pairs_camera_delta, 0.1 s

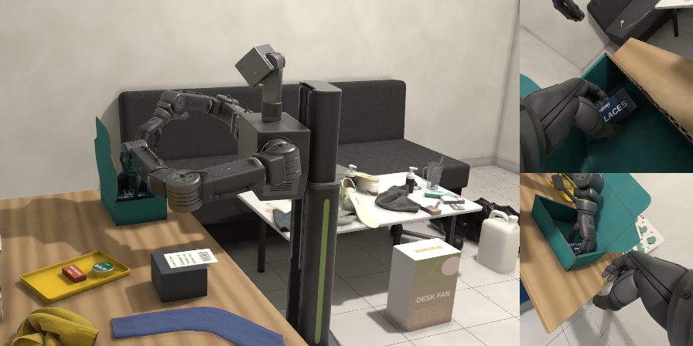R -386 -81 2114, -13 98 17, -63 5 -78, 35, tips 12 15 104, 18 63 105, 3 63 106, -11 64 102, -23 66 92. L -411 74 1966, -3 95 31, 42 29 -86, 40, tips 12 -13 105, 17 -65 105, 3 -66 105, -11 -66 102, -23 -63 92. Base. Camera 1499, 3 -95 -31

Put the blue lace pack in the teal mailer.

R: position x=+0 y=+0 z=+0 rotation rx=+0.1 ry=+0.0 rz=+0.0 grip=+1 thumb thumb_x=+0 thumb_y=+0 thumb_z=+1 index index_x=+0 index_y=+1 index_z=+0 middle middle_x=+0 middle_y=+0 middle_z=+0 ring ring_x=+0 ring_y=+0 ring_z=+0 little little_x=+0 little_y=+0 little_z=+0 | L: position x=-1 y=+13 z=+4 rotation rx=+0.0 ry=+0.0 rz=-0.1 grip=-15 thumb thumb_x=+0 thumb_y=-12 thumb_z=-1 index index_x=+0 index_y=+6 index_z=+0 middle middle_x=+0 middle_y=+3 middle_z=+0 ring ring_x=+1 ring_y=+2 ring_z=+0 little little_x=+0 little_y=-1 little_z=+0 | base forward=+0 left=+0 turn_left=+0.0
